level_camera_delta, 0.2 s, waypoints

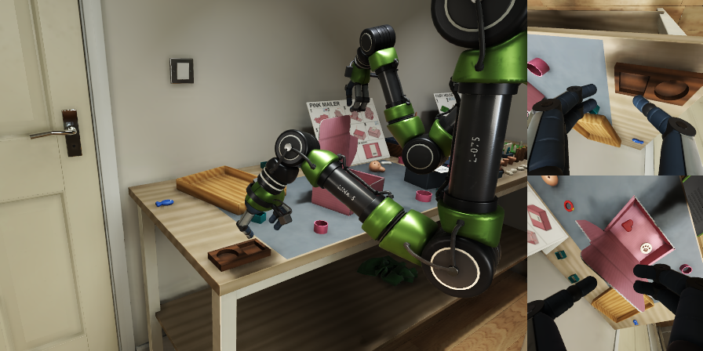R 292 176 1217, -7 99 15, 13 16 -98, 45, tips 0 -32 130, 12 30 131, -12 30 131. L 10 402 803, -2 88 47, -86 23 -46, 50, tips 0 34 145, 12 -34 146, -12 -33 147. Base. Camera 1277, 1 32 95, 100 -3 0

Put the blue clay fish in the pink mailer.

R486497489501500498501t500500500i500500500m500501500 L489505492501500498501t500499500i500500500m500500500 B508542535
